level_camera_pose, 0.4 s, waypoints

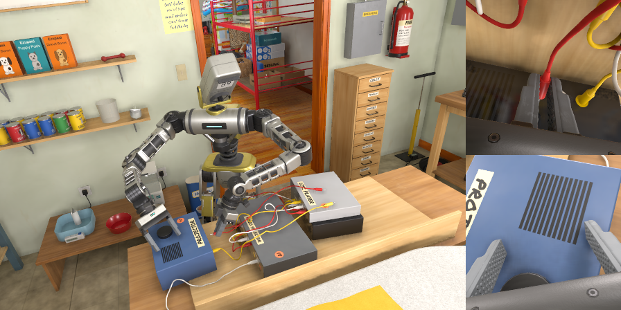R -318 777 857, 51 74 -44, -67 2 -74, 87. L -141 826 936, -44 89 -16, 34 0 -94, 10. Base. Camera 897, -5 47 88, 99 10 0
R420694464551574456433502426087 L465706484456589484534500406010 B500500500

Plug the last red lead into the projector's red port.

R421698464549576456433500426088 L461710483479598492534500406000
